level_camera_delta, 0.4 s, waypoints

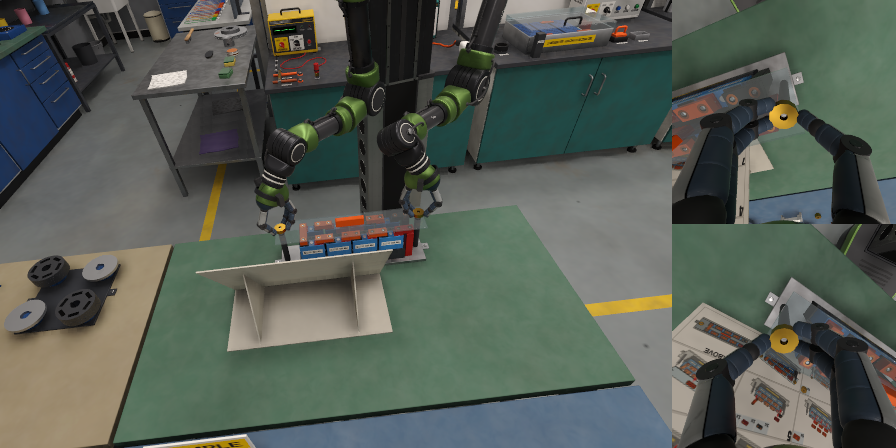R -209 708 751, 0 100 0, 74 0 67, 23, tips 0 -22 145, 12 18 147, -12 17 147. L 179 708 785, 0 100 0, 95 0 -30, 23, tips 0 22 145, 12 -18 146, -12 -17 147. Base. Camera 859, -5 69 73, 100 7 0

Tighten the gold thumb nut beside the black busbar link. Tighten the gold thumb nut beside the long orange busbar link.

R501499500500552500485t500510496i500489496m500489496 L500500501500551500485t500487496i500511496m500512496 B500500500
